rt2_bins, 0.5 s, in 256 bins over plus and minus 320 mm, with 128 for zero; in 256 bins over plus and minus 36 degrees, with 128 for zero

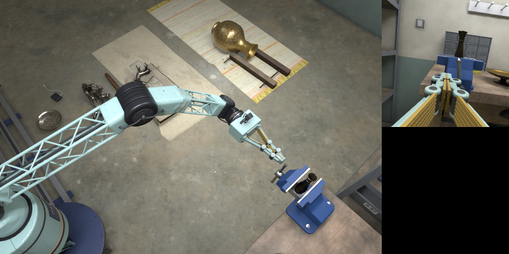R 998 -581 956, -3 -100 -1, -100 3 0, 0. Base. Camera 406 -697 2051, 33 38 -87, 74 -67 -1

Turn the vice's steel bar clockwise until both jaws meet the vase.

0 111 119 135 127 129 129 255 128 128 128
